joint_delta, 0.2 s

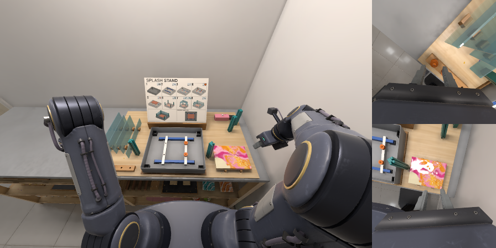R joints -81 27 -118 115 23 58 -62, 361 -331 260, 25 6 -97, 26 -97 0, 32. L joints -7 40 -66 103 32 46 -30, 360 476 82, 0 0 -100, 61 -79 -1, 42. Torso joints 577. Base. Head 0 47. Camera 52 1 731, 68 0 -73, 0 -100 0

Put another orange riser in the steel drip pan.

L536516538504518467473500 B500500500
